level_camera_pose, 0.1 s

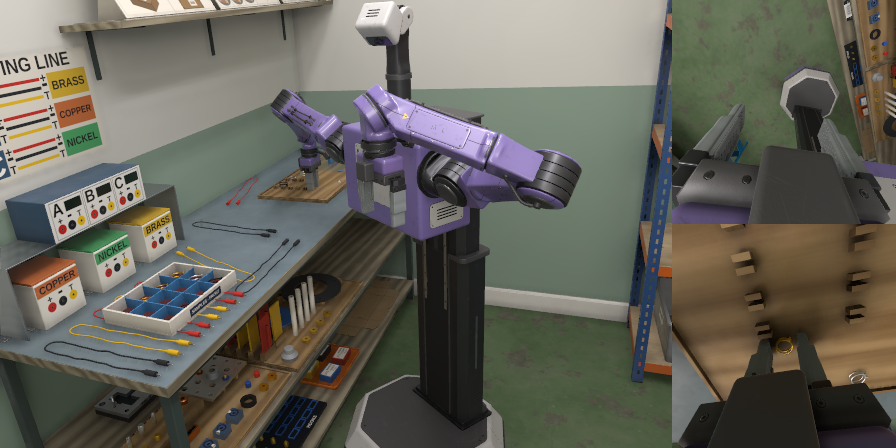R -149 690 2153, 0 100 0, 39 0 92, 33. L 60 412 1071, 0 100 0, -53 0 85, 94. Base. Camera 714, -3 37 93, 100 8 0
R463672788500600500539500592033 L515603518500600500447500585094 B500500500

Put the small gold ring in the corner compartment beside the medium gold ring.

R463672788500600500539500592000
